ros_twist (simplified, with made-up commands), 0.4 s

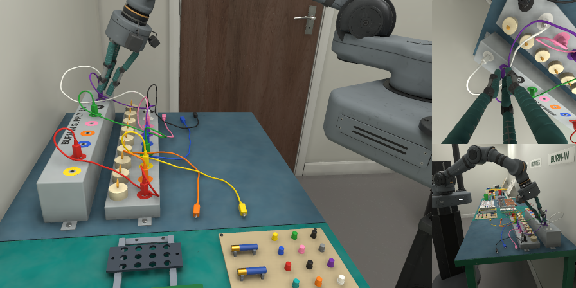R 683 396 120, 25 35 -90, -54 -73 -43, 14. Base. Camera -219 686 415, 72 -54 -44, -57 -82 6

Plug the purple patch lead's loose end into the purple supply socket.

twist: {linear: {x: 0.000, y: -0.001, z: -0.045}, angular: {x: -0.01, y: -0.01, z: 0.00}}
gripper: {position: 0.000}
cmd_vel: {linear: {x: 0.000, y: 0.000}, angular: {z: 0.000}}
